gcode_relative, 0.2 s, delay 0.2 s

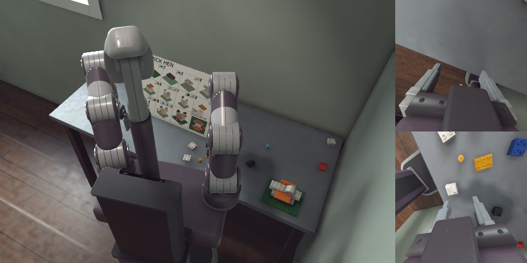R 306 -132 90, 0 -2 -100, 95 -30 1, 53. L 393 360 99, 0 0 -100, 0 -100 0, 94. Base. Camera -538 -251 1252, 64 15 -75, 24 -97 0

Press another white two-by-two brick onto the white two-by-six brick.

T1 G91 G1 X-2.9 Y2.8 Z-6.7
